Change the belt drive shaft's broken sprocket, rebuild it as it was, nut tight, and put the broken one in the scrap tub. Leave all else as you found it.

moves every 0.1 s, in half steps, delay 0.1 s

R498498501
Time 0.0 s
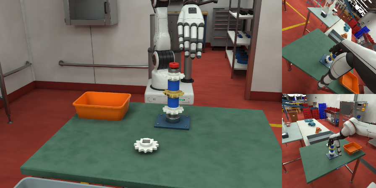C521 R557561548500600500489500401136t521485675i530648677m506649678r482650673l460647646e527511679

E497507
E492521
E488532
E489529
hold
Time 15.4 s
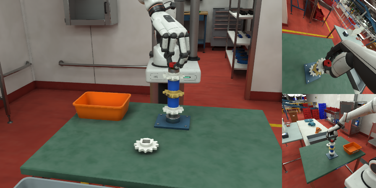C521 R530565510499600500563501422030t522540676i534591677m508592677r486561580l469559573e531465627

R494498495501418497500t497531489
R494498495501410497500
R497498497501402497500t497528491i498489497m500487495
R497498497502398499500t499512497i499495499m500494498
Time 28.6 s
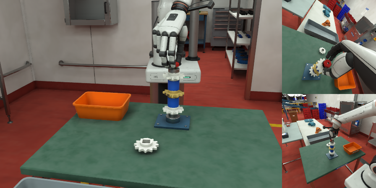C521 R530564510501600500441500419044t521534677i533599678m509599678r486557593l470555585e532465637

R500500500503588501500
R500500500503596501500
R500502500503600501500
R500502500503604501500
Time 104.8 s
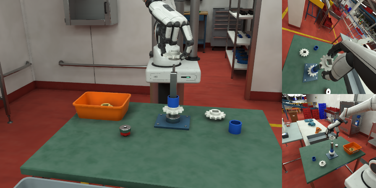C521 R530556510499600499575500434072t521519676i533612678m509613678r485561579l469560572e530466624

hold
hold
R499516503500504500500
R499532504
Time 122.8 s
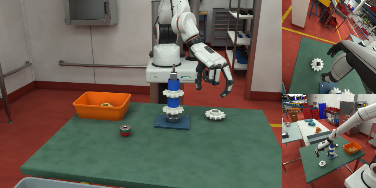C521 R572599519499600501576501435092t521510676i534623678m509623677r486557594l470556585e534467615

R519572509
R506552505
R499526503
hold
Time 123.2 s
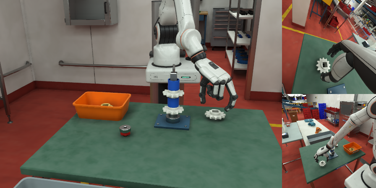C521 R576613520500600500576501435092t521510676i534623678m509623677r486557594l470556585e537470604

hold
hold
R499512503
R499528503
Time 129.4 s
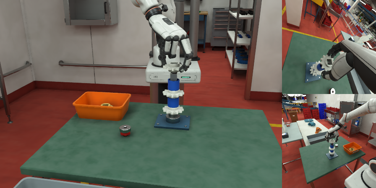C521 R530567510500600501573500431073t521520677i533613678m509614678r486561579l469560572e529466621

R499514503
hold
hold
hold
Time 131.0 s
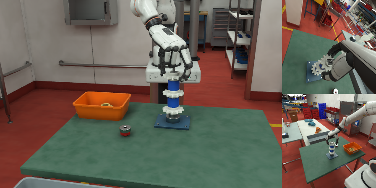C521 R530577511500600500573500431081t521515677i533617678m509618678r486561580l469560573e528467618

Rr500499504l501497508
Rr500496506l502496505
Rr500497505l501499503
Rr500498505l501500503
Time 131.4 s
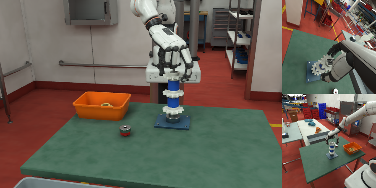C521 R530577511500600500573500431093t521510677i533623678m509623678r486558587l469556581e528467618

Rr500500503
Rr500501502
R501494502l500500501
R501476502r500501501
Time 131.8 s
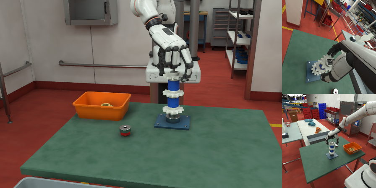C521 R530577511500600500573500431093t521509677i533623678m509623678r486556593l470556584e528467618

R498454501
R498428501
R498410501t500503500i500498500m500497500
R488412495t500508500i500492500m500492500
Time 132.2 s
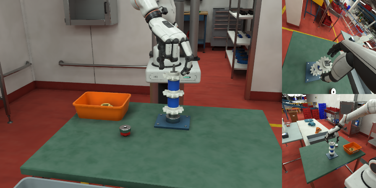C521 R530568510500600500573500431093t521509677i533623678m509623678r486557594l469556584e529466622

R473432488t500512500i500488500m500488500
R450462474t500511500i500488500m500488500
R430492463t500510500i500488500m500488500
R422528460t500509500i500495500m500495500
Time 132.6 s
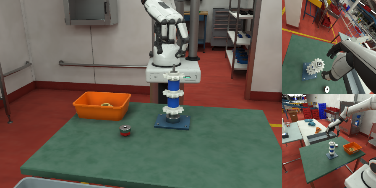C521 R524553507500600500573500431070t521520677i533612678m509612678r486557594l469556584e528466622

R425558461t500502500i500495500m500496500
R433576467t500502500m500498500
R440584471
R443588472t501508499i500496499m500495499r500500497l501500498
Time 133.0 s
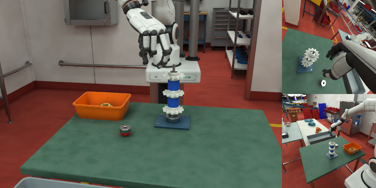C521 R508563499501600501573500432057t521527677i533604678m509605678r486557594l469556584e520470608

R445586471t500502500i500499500m500499500r499500500l501500500
R445586473i500501500m500501500r500500501
R445586473
R445584473
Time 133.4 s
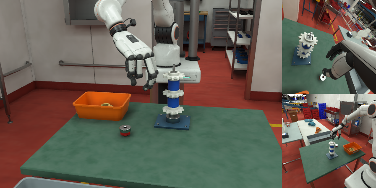C521 R498579493501600501573500432050t522531676i533602678m509602678r486557593l470556584e511477594

R448586474
R454586479
R465582482
R480566490
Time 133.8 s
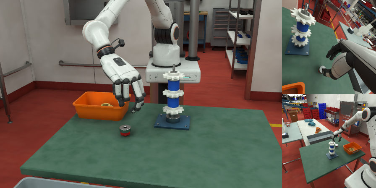C521 R485601486501600501573500431053t521530677i533604678m509604678r486557594l470556584e502488583

R493548498
R498524501
hold
hold
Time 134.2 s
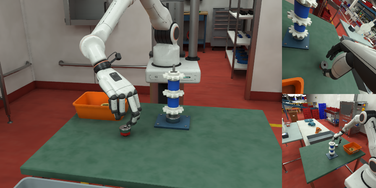C521 R482612484501600501573500431053t521530677i533604678m509604678r486557594l470556584e498494579

hold
hold
hold
R503498501
hold
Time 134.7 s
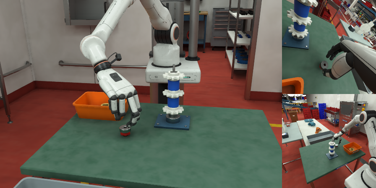C521 R482612484500600500573500431053t521530677i533604678m509604678r486557594l470556584e499493579

hold
hold
R501520504
R501538504
R503542503
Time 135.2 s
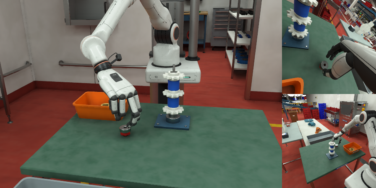C521 R482613484500600500573500431053t521530677i533604678m509604678r486557594l470556584e498494578

R503528501
R501516504
hold
R501498502
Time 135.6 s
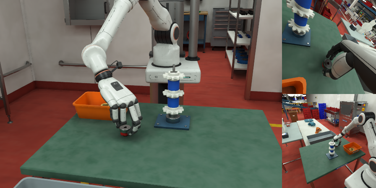C521 R482620484500600500573500431053t521530677i533604678m509604678r486557594l470556584e497497576

Rt500503500i500497500m500497500
Rt500505500i500495500m500495500
Rt500505500i500495500m500495500
Rt500505500i500495500m500495500
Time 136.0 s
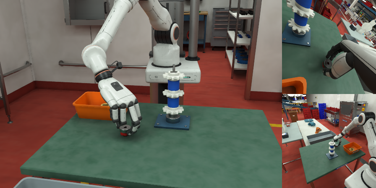C521 R482620484500600500573500431046t521533677i533600678m509600678r486557594l470556584e497497576

Rt500504500i500495500m500495500
Rt500504500i500495500m500495500
Rt500499500i500495500m500499500
Rt500504499i500498499m500498499
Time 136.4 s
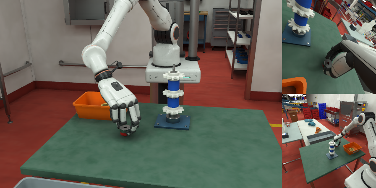C521 R482620484500600500573500431038t522536677i534595678m509596678r486557594l470556584e497497576

Rt501515497i499495499m500494498r500500497l500500498
Rt502524494i499492498m500490497r500500496l500500496
Rt501518495i499493498m500492497r500500496l501500496
Rt501518496i499491498m499490497r500500496l501501496
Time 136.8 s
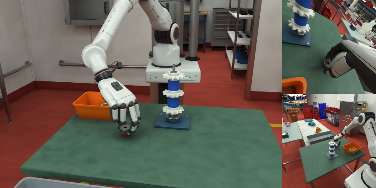C521 R482620484500600500573500431035t522538676i534594678m509595678r486557591l470556582e497497576

Rt501517496r500500496l501501496
Rr499500496
Rm500491497r499501496l500501497
Rr500501496l500501497
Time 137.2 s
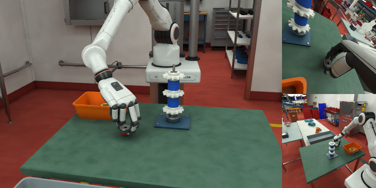C521 R482620484500600500573500431035t522538677i534594678m508595678r486557586l470557577e497497576

hold
R501496502r500501497l500501497
R501478502
R503454503r499502498l500501498
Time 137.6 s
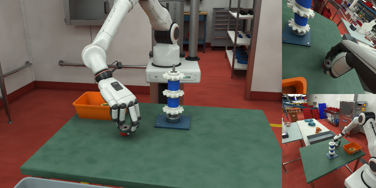C521 R482620485500600500573500431035t522538677i534594678m509595678r486558582l469558574e497497576

R513426508t501520495i499490497m500490496r499502498
R525408513t502522494m500489496
R538402520t502524494i498488497m500488496r500502499
R548406527500498500500t502525493i498488497
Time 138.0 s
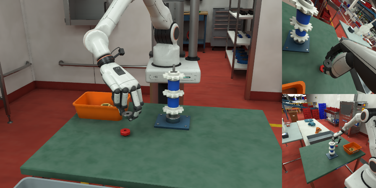C521 R486604486500600500573500431035t521538677i534593678m509595678r486560580l469559572e501489582

R553408529
R553410529502498499500
R553408529
R555408527
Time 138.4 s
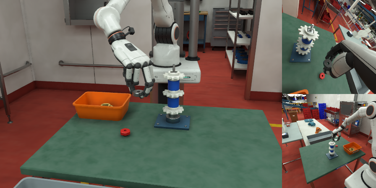C521 R495587492500600499573500432035t521538676i534593678m509595678r486561580l469559572e511478593

R553410527502498499500
R553408529
R553410529
R558412530
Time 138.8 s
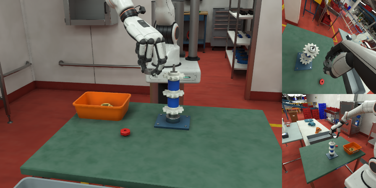C521 R508565498499600499574500433035t521538676i534593678m509595678r486561580l469559572e519471606

R568432535
R578454540501498497500
R574488542
R561514533502498499500
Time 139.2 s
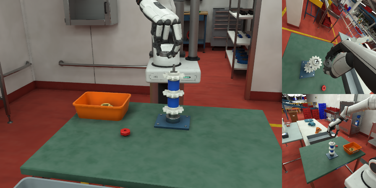C521 R521553505500600499574500433035t521538676i534593678m509595678r486561580l469559572e527467619

R538532521
R516534510
R503520503
R501506502
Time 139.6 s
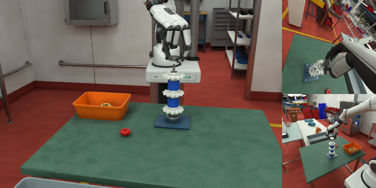C521 R530559510499600500575501434035t521538676i534593678m509595678r486561580l469559572e529466623

hold
hold
Rt503525493m499487495
hold
R496498501
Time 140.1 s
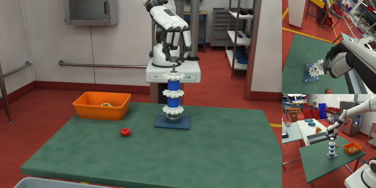C521 R531560510500600500575500434035t521538676i534593678m509595678r486561580l469559572e529466623

hold
hold
hold
R501506504
R499514504
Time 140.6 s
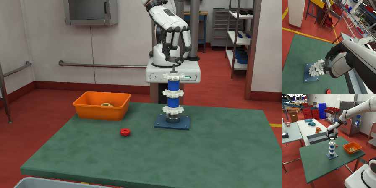C521 R530560510500600500575500434035t522538677i534593678m509595678r486561580l469559572e529466623

R499518504
R499518503
R501524502
R501530502
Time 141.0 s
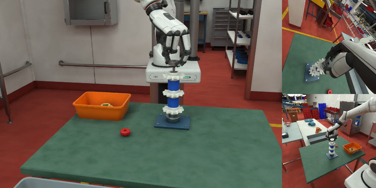C521 R530564510500600500575500434035t522538676i534593678m509595678r486561580l469559572e529466622

R501528502
R499520503t502519495i498491497m500491497
R499510503t501506499i499497499m500497499
Rt500499500i500501500m500501500
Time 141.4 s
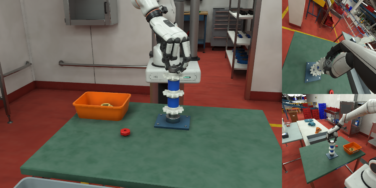C521 R530570510500600501575500434035t522538677i534593678m509595678r486561580l469559572e528466619

Rt500499500m500501500
Rt500499500i500502500m500502500
Rt500498500i500502500m500502500
Rt500495500i500507500m500506500r500499502l500499502
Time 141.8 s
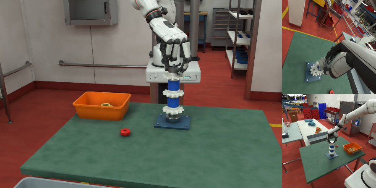C521 R530570510500600500575500434039t522536677i534595678m509596678r486561580l469559572e528466619

Rt500493500i500508500m500507500r500500505
Rt500495500i500506500m500505500r500499506l501497507
Ri500502500r500495506l501498505
Rr500496506l502497505
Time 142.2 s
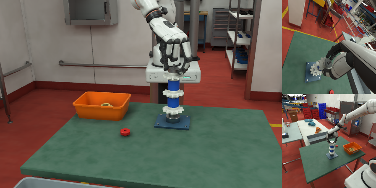C521 R530570510500600500575500434052t522530677i534603678m509603678r486561583l469558574e528466619

Rr500499506l501498504
Rr500501505
Rr500500503l500500502
Rr500500502l500501502
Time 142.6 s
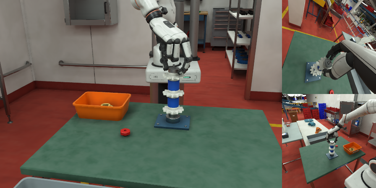C521 R530570510500600500575500434054t522529677i534604678m509604678r486557592l470554582e528466619

R501496502
R501478502l500501502
R499456503
R496434501
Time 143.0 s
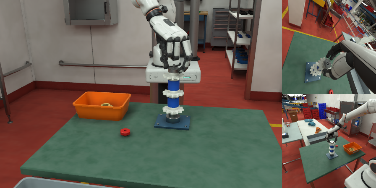C521 R530567510500600500575500434054t522529677i534604678m509604678r486557594l469555584e528466620

R491428499t500503500i500497500m500497500
R478438490500494500500t500505499m500497499l501500499
R463462482500486500500t500502500m500498500l501500500
R445490471502480499500t500505499i500497499m500498499r500500499l501500499
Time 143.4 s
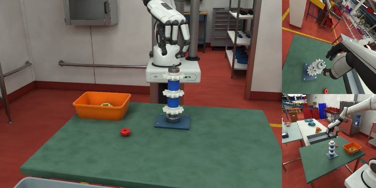C521 R527553509500600499577500436048t522532676i534601678m509601678r486557594l470556584e529466623

R432506465502478499500t500510498i499495499m500495499r500500496l500501497
R442520470502480499500t499500500i500501500m500499500r499500500l500500501
R458526480500482500500i500502501m500501501
R464540484500480500500l500499502
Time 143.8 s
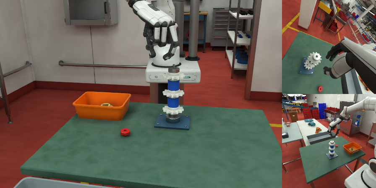C521 R516554502500600500585500447038t522538675i533598677m509598677r486557591l470556583e522469609

R461554483500476500500r500500501
R453572477500472500500
R448580474500470500500t501499500
R445586473500468500500
